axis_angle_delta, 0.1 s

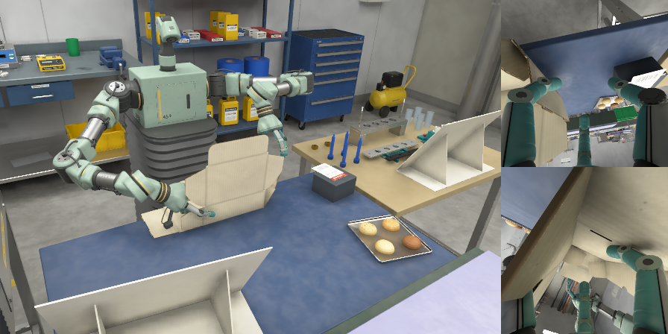R 562 -87 48, 7 86 -51, -99 10 2, 79, tips 0 -48 147, 39 23 146, -41 24 147. L 494 237 132, 51 6 -86, -32 94 -12, 80, tips 0 48 147, 41 -24 147, -42 -24 147. Base. Camera 1528 -531 764, -75 47 -47, 51 86 4

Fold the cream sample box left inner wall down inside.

right position: -0.3 0.0 -1.8; rotation: -0.11 -0.78 0.62 0.7; gripper: 10.6; thumb: 0.0 0.6 0.0; index: 4.7 0.9 -1.0; middle: 0.0 0.0 0.0
left position: -0.2 -2.5 0.1; rotation: -0.28 0.40 0.87 4.7; gripper: 7.9; thumb: 0.0 0.0 0.0; index: -0.3 -0.1 -0.1; middle: 0.0 -0.1 0.0
base: 0.0 0.0 0.0
